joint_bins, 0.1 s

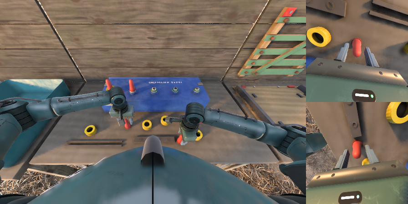R joints 46 44 -72 124 57 -94 163, 323 -148 49, -1 1 -100, 100 1 -1, 49. L joints 66 40 -87 106 68 -84 67, 412 152 49, 0 1 -100, -1 100 1, 48. Torso joints 428. Base. Head 0 48. Camera 108 0 555, 67 0 -74, 0 -100 0

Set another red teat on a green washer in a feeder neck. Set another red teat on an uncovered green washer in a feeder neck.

127 128 124 124 125 133 127 114 125 127 126 125 125 131 127 111 128 128 128 128 128 128
